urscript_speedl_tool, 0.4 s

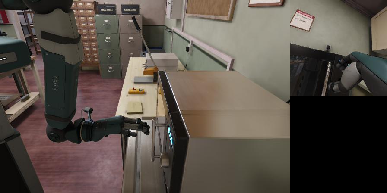R -16 339 418, 82 51 26, 57 -69 -45, 53, tips 15 13 124, 21 81 125, 4 81 125. Camera 1399, 0 46 89, 100 -1 0

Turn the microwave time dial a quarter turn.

speedl(in_tool([-0.156, -0.003, 0.036, -0.31, -0.01, 0.13]), a=5)
rq_move(111)
set_thumb([0.000, 0.000, 0.000])
set_index([0.000, 0.000, 0.000])
set_middle([0.000, 0.000, 0.000])
